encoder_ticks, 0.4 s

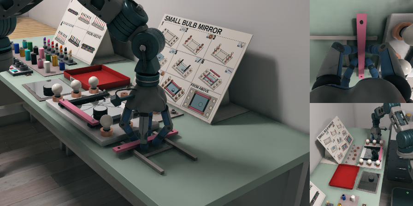R joints -15 69 49 83 0 48 -101, 485 -334 21, 0 0 -100, 70 72 0, 35, tips 0 -27 157, 27 0 157, 0 27 157, -27 0 157. Torso joints 589. Camera -69 -1047 501, 58 72 -38, 79 -62 4
1883,2838,2602,2994,2047,2594,904,35,0,-27,157,27,0,157,0,27,157,-27,0,157,589

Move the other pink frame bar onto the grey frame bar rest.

1867,2849,2481,3023,2048,2685,959,48,0,-34,157,33,0,157,0,34,157,-34,0,157,589
